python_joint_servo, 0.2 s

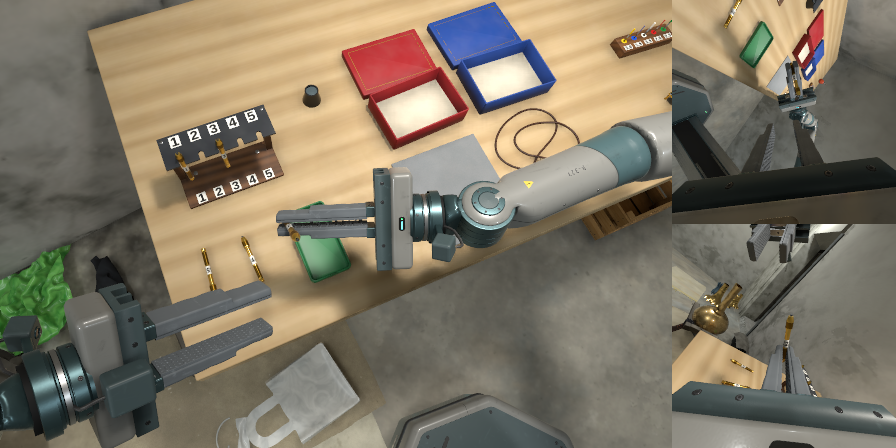R joints 32 60 -53 118 -22 -23 -135, 679 -251 200, 89 45 -10, 42 -68 60, 7. L joints 78 5 -65 48 -52 93 50, 640 -122 295, -52 -71 -47, 33 -68 66, 34. Torso joints 737. Camera 549 -82 782, 11 -32 -94, -90 -44 4
right.servo_j([0.553, 1.049, -0.933, 2.054, -0.376, -0.393, -2.348])
right.gripper.move(0.007)
left.servo_j([1.363, 0.095, -1.139, 0.838, -0.915, 1.615, 0.881])
left.gripper.move(0.034)
torso.move(0.737)

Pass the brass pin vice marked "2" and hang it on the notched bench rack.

right.servo_j([0.572, 0.946, -0.942, 2.038, -0.281, -0.639, -2.335])
right.gripper.move(0.000)
left.servo_j([1.364, 0.120, -1.132, 0.860, -0.903, 1.630, 0.891])
